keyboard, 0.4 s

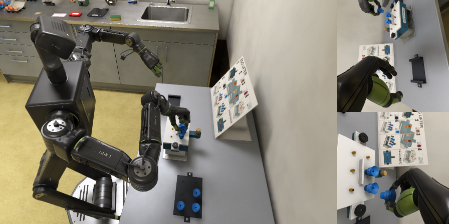R 72 748 654, 33 87 -37, 74 0 67, 11, tips 15 28 124, 17 64 125, 7 45 63, -10 42 56, -22 41 51. L -59 737 1078, 47 85 25, -47 0 88, 39, tips 16 -20 124, 23 -73 125, 7 -74 125, -10 -40 66, -21 -39 59. Base. Camera 938, 1 70 71, 100 -1 0

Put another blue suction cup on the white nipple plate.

R> d3 f6 w85 e3 x11 thumb 1 0 0 ring -1 2 -1 L> x1
